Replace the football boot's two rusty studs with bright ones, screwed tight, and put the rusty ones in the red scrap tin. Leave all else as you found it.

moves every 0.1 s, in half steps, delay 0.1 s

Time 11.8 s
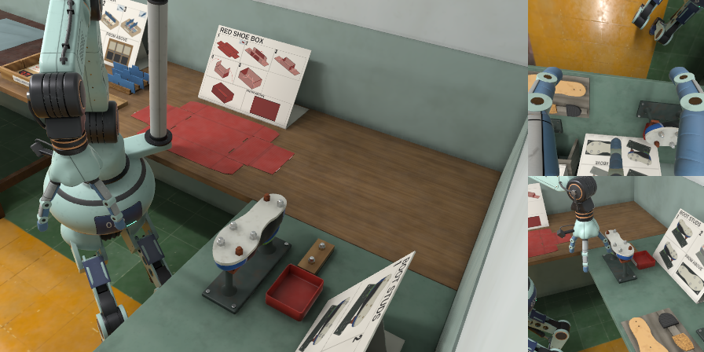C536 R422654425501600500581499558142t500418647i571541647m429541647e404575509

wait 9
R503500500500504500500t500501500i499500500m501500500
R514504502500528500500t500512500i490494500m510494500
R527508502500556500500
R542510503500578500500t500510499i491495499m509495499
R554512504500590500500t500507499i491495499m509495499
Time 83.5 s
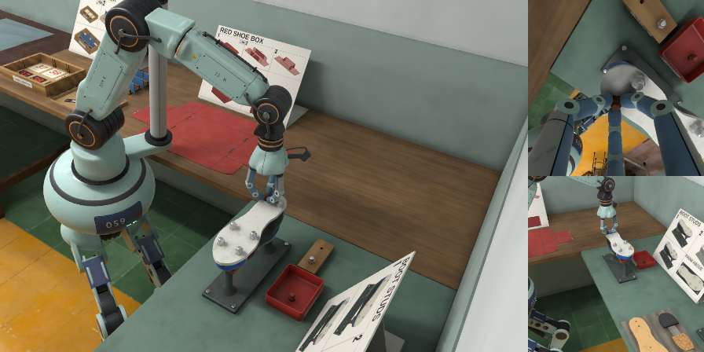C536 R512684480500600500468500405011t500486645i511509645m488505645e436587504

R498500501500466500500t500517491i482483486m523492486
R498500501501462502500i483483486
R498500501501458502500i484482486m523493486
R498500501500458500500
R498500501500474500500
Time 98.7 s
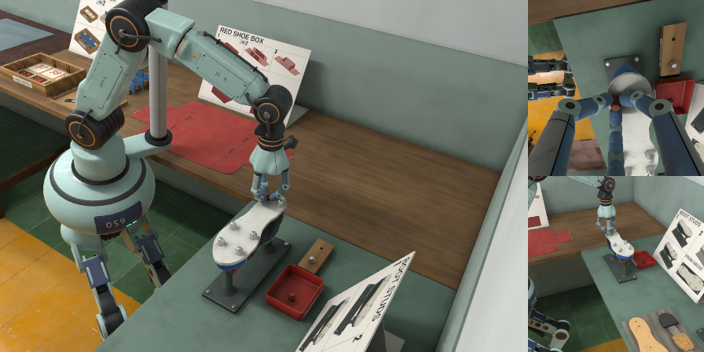C536 R512683480500600500544500410011t500486646i512507646m488507646e436587504

R500498500500392500500
R500500500500394500500
R500498500500392500500
R500498500498394501500
R500498500498392501500
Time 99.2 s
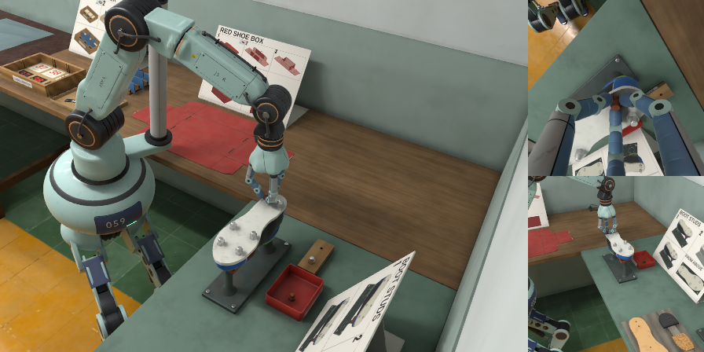C536 R512683480501600500599499489011t500486646i512507646m488507646e436587504

R500498500501390502500
R500498500501392502500
R500498500500390500500
R500498500500392500500
R500498500498392501500
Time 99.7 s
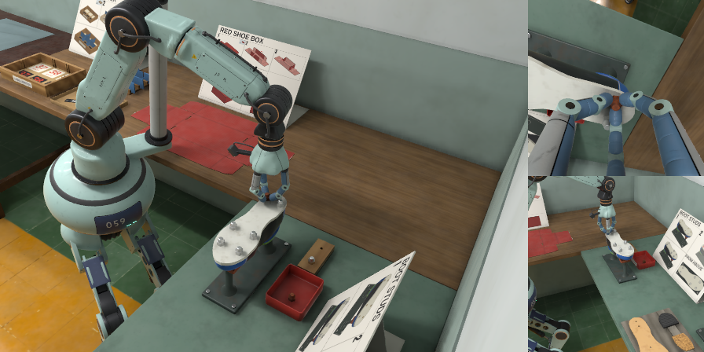C536 R512683480500600501561499579011t500486646i512507646m488507646e436587504

R500498500498394501500
R500498500500392500500
R500498500500390500500
R500498500500392500500
R500498500500398500500
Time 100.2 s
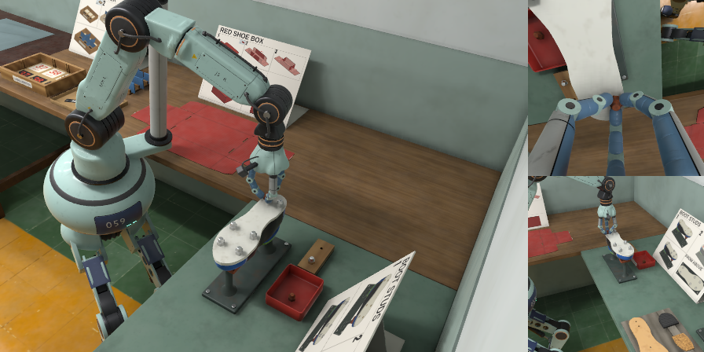C536 R512683479500600500463500593011t500486646i512507647m488507646e436587504

R500498500500414500500
R498498501500438500500
R498498501500466500500
Rt500509496i489492493m512495494
Rt500507497i491493495m510496495
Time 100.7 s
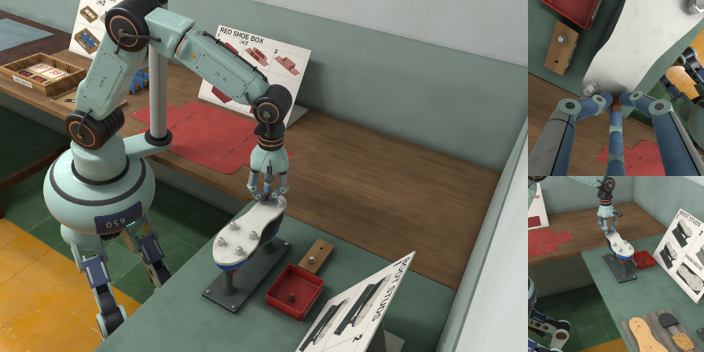C536 R512683479500600500413500549011t500486646i512507647m488507646e436587504

hold
hold
R500500500t500508496
Rt500504498i495497497m505498498
R500498500500502500500t500499500i499500500m500499500
R500498500500512500500t500498500i502501500m498501500
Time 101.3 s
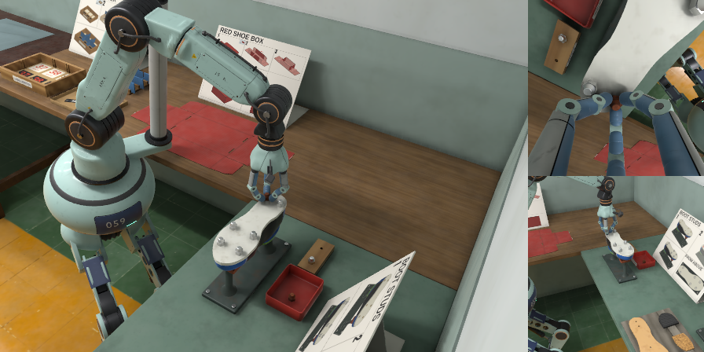C536 R512683480500600500413500549013t500485647i513507647m488507647e436587504

R500498500500526500500t500496500i503502500m496502500
R500496500500550500500t500495500i505503500m496503500
R500498500500580500500
R500500500500598500500t500498500i502502500
R502500499500604500500
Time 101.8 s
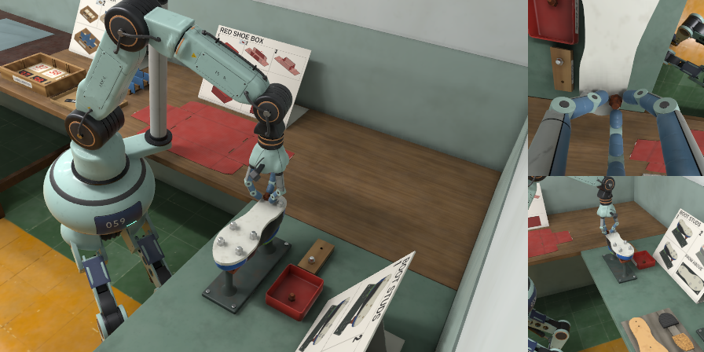C536 R512682480500600500446500584024t500479647i518510647m483510647e436587504

R502500499499606498500
R500500500499606498500
R498500501500606500500
R500500500502606499500
R500500500502606499500
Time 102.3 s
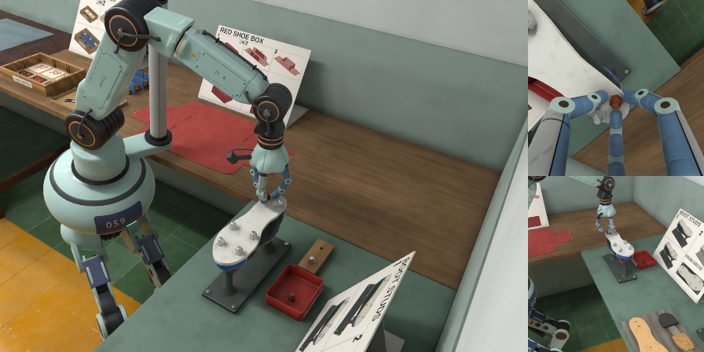C536 R512682480500600500541500591025t500479647i517510647m483510647e436587504

R500500500500608500500
R500500500500608500500
R500500500500606500500
R500500500500604500500
R500500500500606500500
